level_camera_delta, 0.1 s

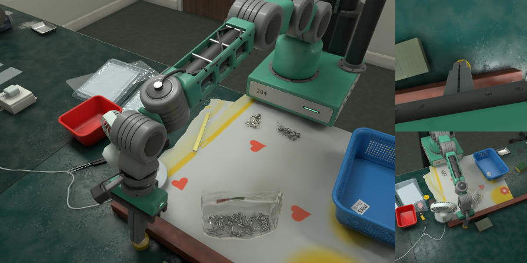R -133 640 352, -11 98 -17, -84 0 55, 1. Camera 681, 0 69 73, 100 1 0

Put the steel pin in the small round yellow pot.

R500509499500500500499
